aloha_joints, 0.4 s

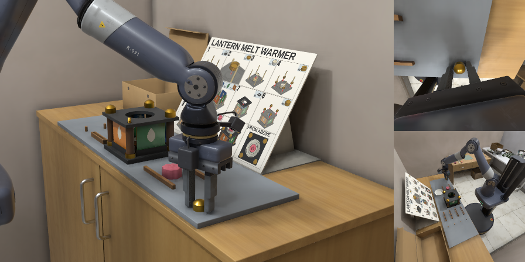R joints 46 49 72 -1 59 -65, 429 -380 27, 0 -1 -100, 34 -94 1, 34. Torso joints 530. Base. Camera -37 -1075 414, 53 80 -29, 84 -55 1
[0.796, 0.849, 1.258, -0.011, 1.028, -1.137, 0.31, 0.530, 0.000, 0.000, 0.000]

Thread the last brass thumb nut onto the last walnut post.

[0.794, 0.848, 1.257, -0.011, 1.029, -1.135, 0.13, 0.530, 0.000, 0.000, 0.000]
